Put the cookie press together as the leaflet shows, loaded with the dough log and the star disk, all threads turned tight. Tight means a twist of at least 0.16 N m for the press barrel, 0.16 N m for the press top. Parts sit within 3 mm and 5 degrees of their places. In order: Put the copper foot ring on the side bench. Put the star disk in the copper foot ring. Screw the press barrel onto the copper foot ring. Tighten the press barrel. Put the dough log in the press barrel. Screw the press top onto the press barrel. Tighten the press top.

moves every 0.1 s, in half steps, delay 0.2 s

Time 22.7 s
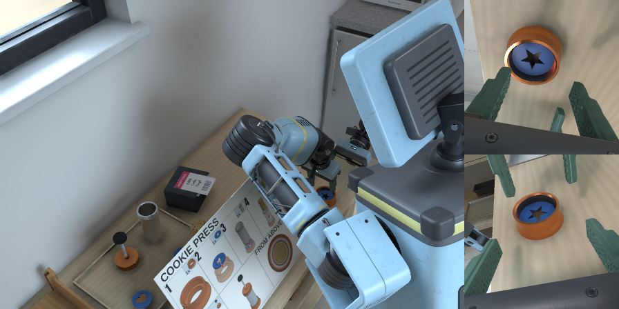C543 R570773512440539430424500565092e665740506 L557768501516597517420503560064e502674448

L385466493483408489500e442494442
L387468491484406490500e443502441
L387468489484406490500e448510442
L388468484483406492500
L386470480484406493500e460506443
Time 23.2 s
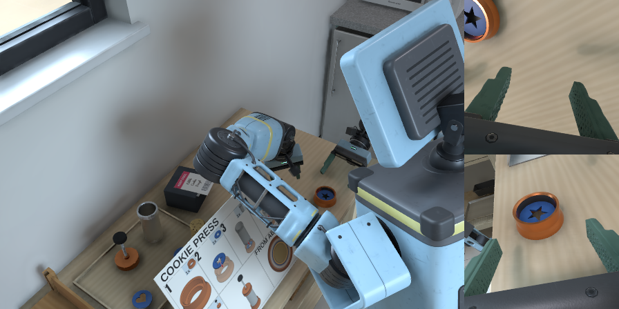C543 R570773512440539430424500565092e665740506 L526759499512598514404515476064e487670432

L388474473486406492500e463506443
L387478467487406493500e465512441
L389478463487406496500e469512443
L392478460487406496516e475508445
L391480457487406496500e479508450
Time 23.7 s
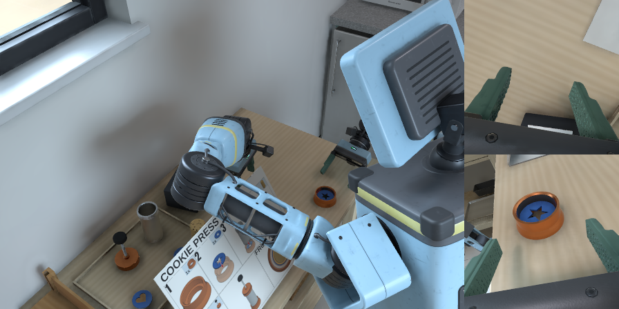C543 R570773512440539430424500565092e665740506 L492751490508599509470511405064e474673413

L391482455489406497500e480514454
L390482453490406499500
L390486453490406499500
L393486453493404499500e488516469
L391488452493404502500
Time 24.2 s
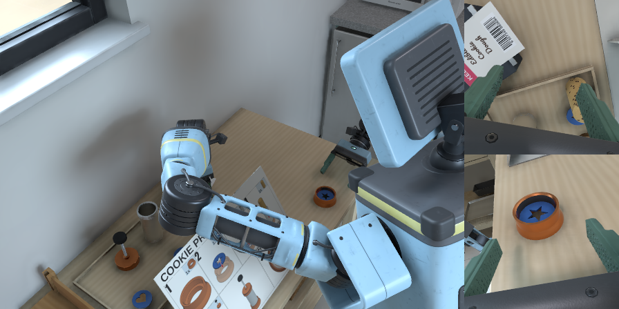C543 R570773512440539430424500565092e665740506 L465746479505600505548502412080e470675402

L391490449493406502500
L394486452493408502500
L407490458494418503500
L424492467497434503500
L457496481499462501500
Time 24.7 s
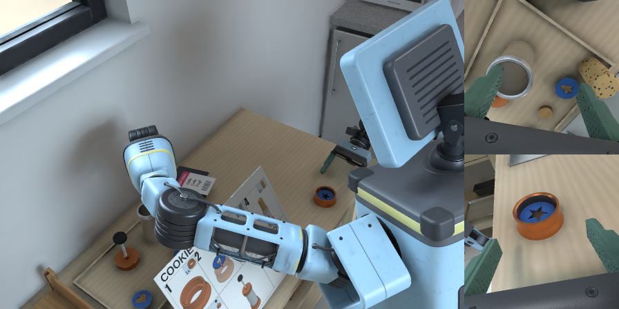C543 R570773512440539430424500565092e665740506 L433742465501600501599499490080e468678396

hold
L500500500499500501500
hold
R498500496 L501504501
R485506478 L500530508
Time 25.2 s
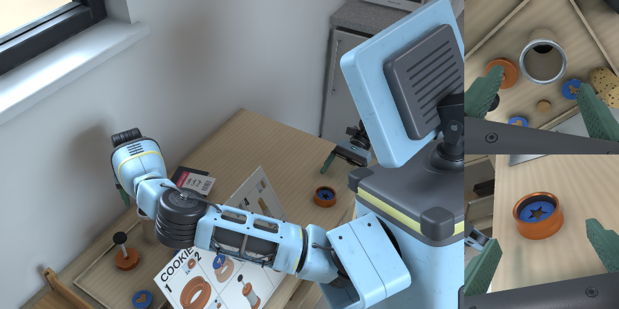C543 R570773512440539430424500565092e665740506 L428742462500600500600500507080e468678396

R475514460500500500492 L499556513
R469514454 L499564510
R468510458 L500554503
R471508461 L500532500
R472506465
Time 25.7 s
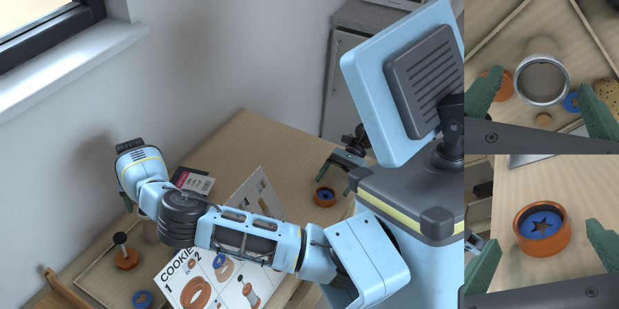C543 R565775504440539430424500565092e664743504 L428753464500600499600500507080e468682399

R483504481
R494502494
hold
hold
hold
hold
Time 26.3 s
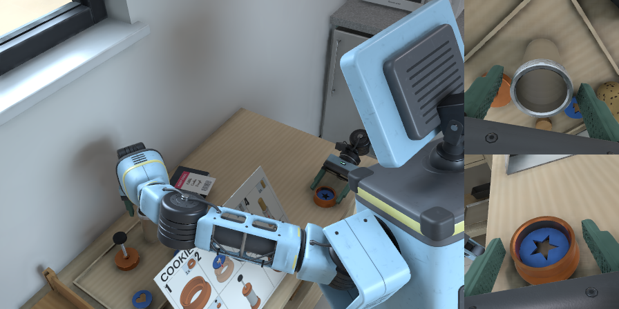C543 R560777498440539430424500565084e662745503 L428756464500600500600500506080e467684400

R500500500500500500460 L500500500500500500460
R500500500500500500460 L500500500500500500460
R500500500500500500460 L500500500500500500460
L500500500500500500460
L500500500500500500490
R500500500500500500460 L500500500500500500490
R500500500500500500490 L500500500500500500490
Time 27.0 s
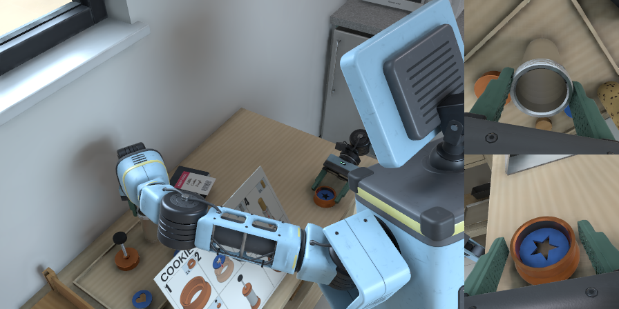C543 R560777498440539430424500565065e662745503 L428756464500600500600500506059e467684400

R500500500500500500490
R500500500500500500490 L500480500
L503446500e503472494
L523424508500506500500e504462490
L557424521500518500500e505458489
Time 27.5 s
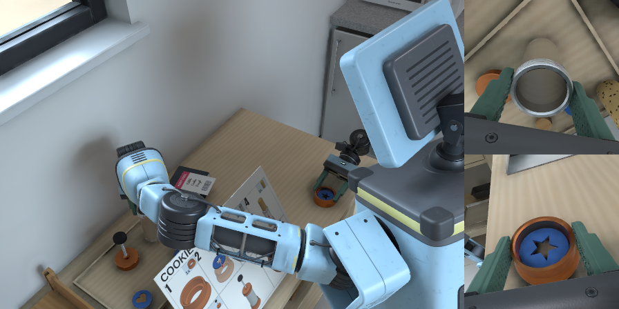C543 R560777498440539430424500565064e662745503 L428750464500600500600500506059e468682399

L584438530500528500500
L598450536500532500500
L604460536499532499500
L606462537500534500500
L604462538500534500500
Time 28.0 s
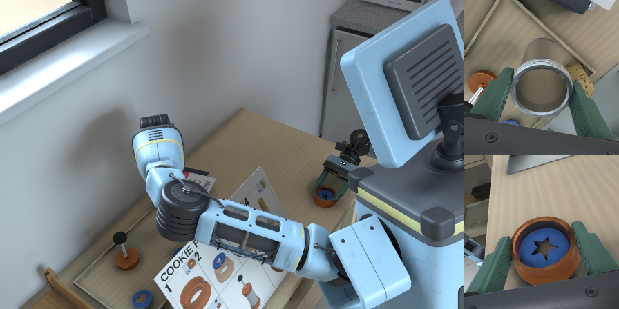C543 R560777498440539430424500565064e662745503 L447736471499600500599501485059e469674397

L604460538501534499500
L606466537500534497500e519470535
L607472536499534499500
L610480535500534500500
L611492534500534500500
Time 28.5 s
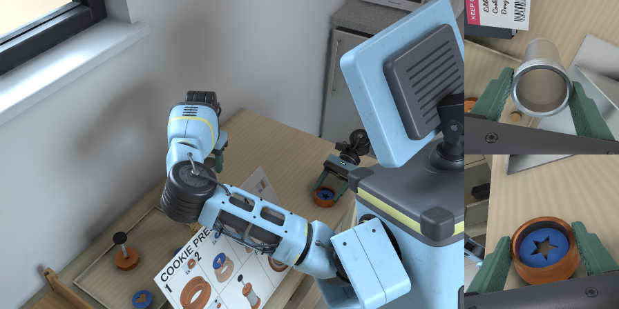C543 R560777498440539430424500565064e662745503 L476726481500600500589500454059e472667403

L611504531500532500500
L611512528500532500500
L612520527500532500500e534492557
L611526526500532500500e538492558
L610530524500530500500
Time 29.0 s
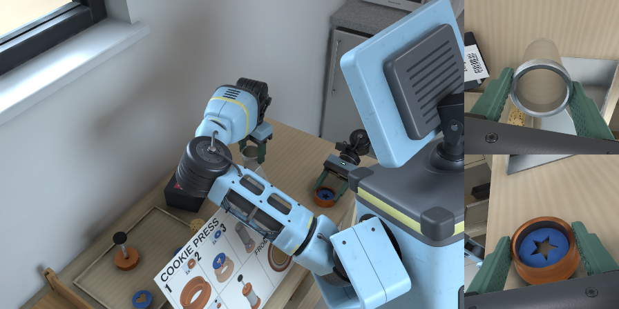C543 R560777498440539430424500565064e662745503 L506726490499600500570500429059e479663417

L609530521501528499500
L609536519499528499500
L606538516500528500500
L606538516501528499500
L608538514500528500500
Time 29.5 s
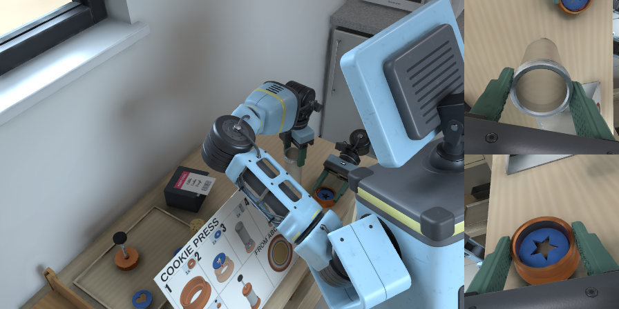C543 R560777498440539430424500565064e662745503 L537735496499600499547500412059e491663434

L594540512500522500500
L567538508500516500500
L537528505501510499500
L514512502
hold
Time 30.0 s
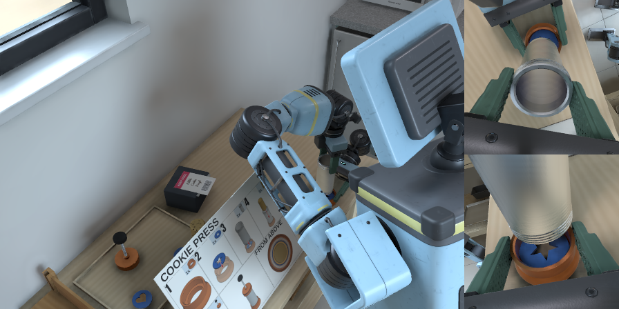C543 R560777498440539430424500565064e662745503 L561746499499600500528500404059e506669448

hold
hold
L499508499
L499516499
L500518500e504504504
L500514500e504504504
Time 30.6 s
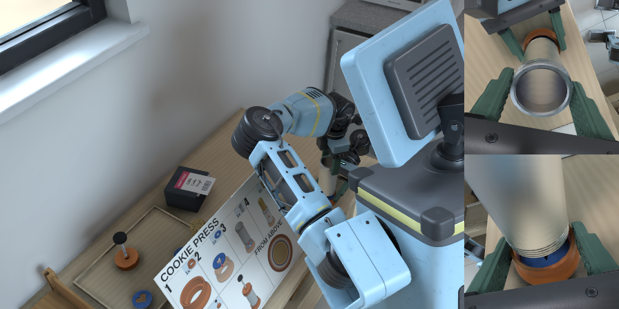C543 R560777498440539430424500565064e662745503 L562747500500600500527500404059e507670449

L500512500e504504504
L500514500
L500512500
L500508500
L500506500
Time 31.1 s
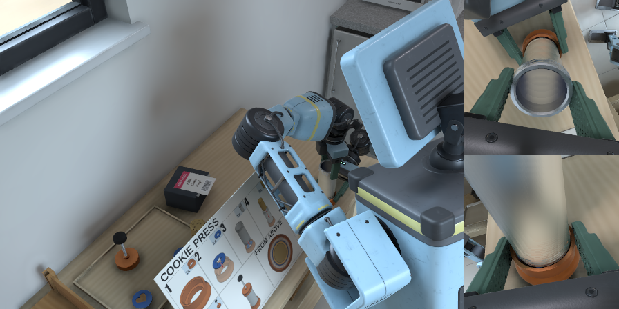C543 R560777498440539430424500565064e662744503 L561752500500600500527500404059e507672450

hold
hold
L500506500500548500500
L500506500500596500500
L500506500499614501500
L500506500500616503500
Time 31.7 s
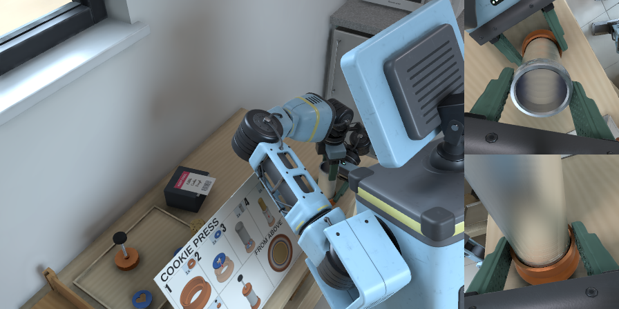C543 R560777498440539430424500565064e662744503 L561752499500600500503500400059e507672450

L500506500501616501500
L500506500500616500500e496514502
L500506500500616500500
L501506501500616500500
L500506503500616500500
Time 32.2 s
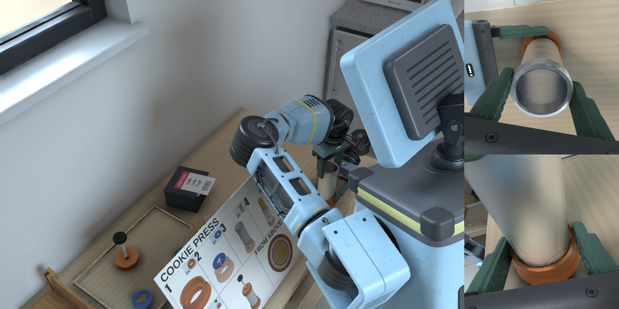C543 R560777498440539430424500565064e662745503 L561752499500600500413500450059e505677451

L501506501501616501500
L501506501501616501500e497512500
L501506501501616501500
L500506500500616500500
L500506500500616500500e499510501
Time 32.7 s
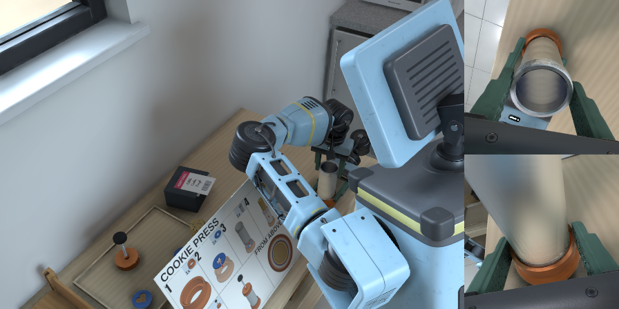C543 R560777498440539430424499565064e662745503 L561753499500600500422500562059e504681451

L501506501501616501500
L501506501501616501500
L501506501501616501500
L501506501501616501500e500508500
L501506501500616500500
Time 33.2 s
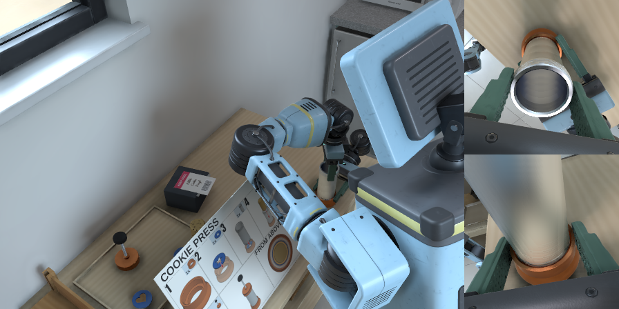C543 R560777498440539430424499565064e662745503 L561753499500600500519501598059e503684451

L501506501500616500500
L500506500500616500500
L500506500500616500500e497506500
L500506500500616500500
L501506499501616501500
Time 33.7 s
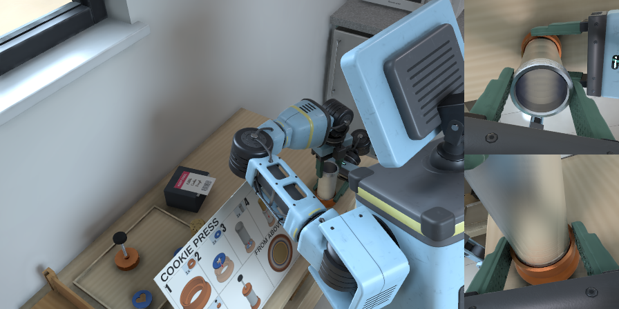C543 R560777498440539430424500565064e662744503 L561753500500600500592500540059e503686451

L500506500501616501500
L500506500500608500500
L500506500500568500500e500502500
L500506500501526501511
hold
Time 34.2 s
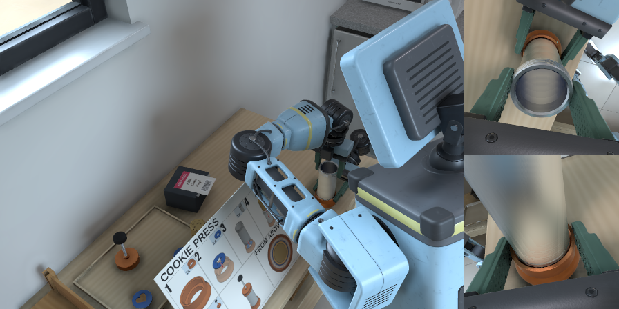C543 R560777498440540430424500565064e662745503 L561753499500600500582500443059e502688451

hold
hold
hold
hold
L500500500500492500500
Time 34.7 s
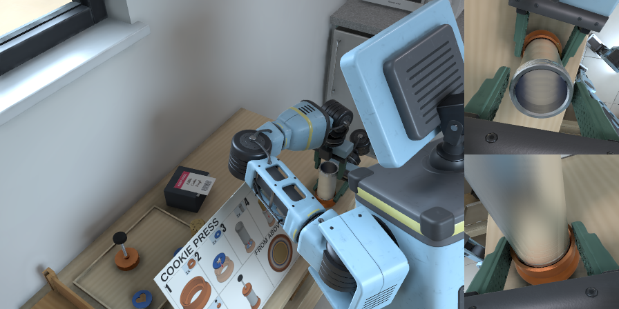C543 R560777498440539430424500565064e662745503 L561754500500600500579500439070e502687451

L500500500500452500500
L500500500500410500500
L500500500499392499500
L500498500499388499500e503490500
L500498500500388500500
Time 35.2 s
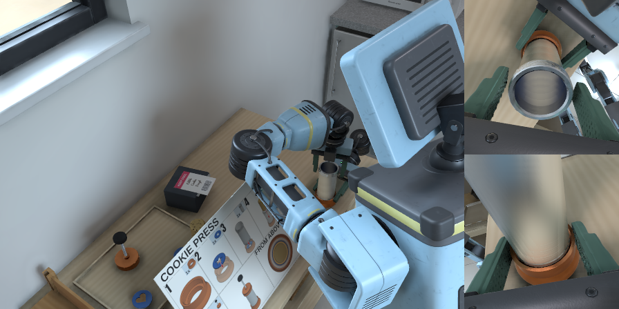C543 R560777498440540430424500565064e662745503 L562754500500600500598500480070e503687451

L500498500500388500500
L500502500500386500500
L500500500501386499500
L500498500501388499500e499490499
L499498499499388499500
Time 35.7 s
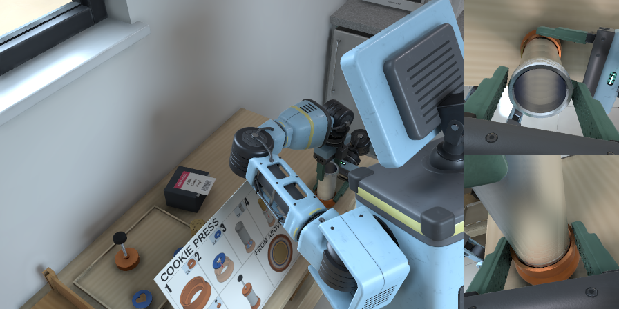C543 R560777498440539430424500565064e662744503 L562754500499600500565501576070e503686451

L500500500499388499500
L500500500500388500500e503486500
L500500500500388500500
L500498500500386500500
L500500500500386500500
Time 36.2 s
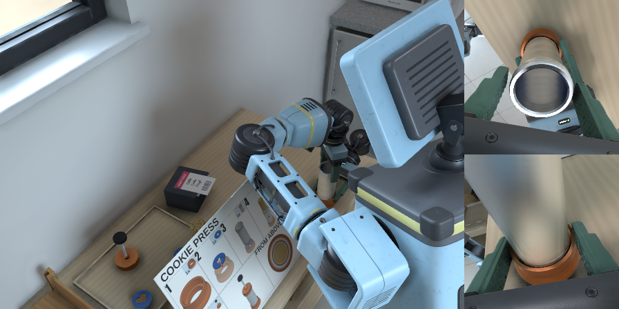C543 R560777498440540430424500565064e662745503 L561753499500600500455500589070e504682451

L500500500501384499500
L500498500501402499500e506484500
L500498500500446500500
hold
hold
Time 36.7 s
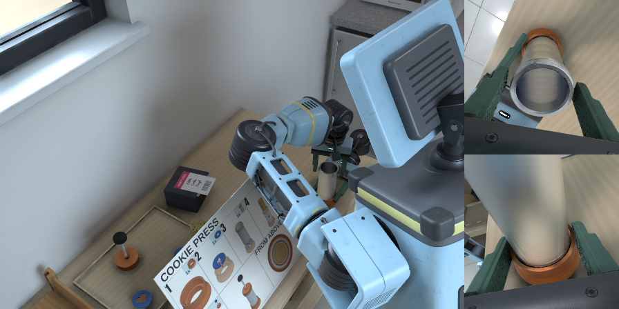C543 R560777498440540430424500565064e662745503 L561753500500600500403500523070e504680451

hold
L500500500500500500460
L500500500500500500460
L500500500500500500460
L500500500500500500490
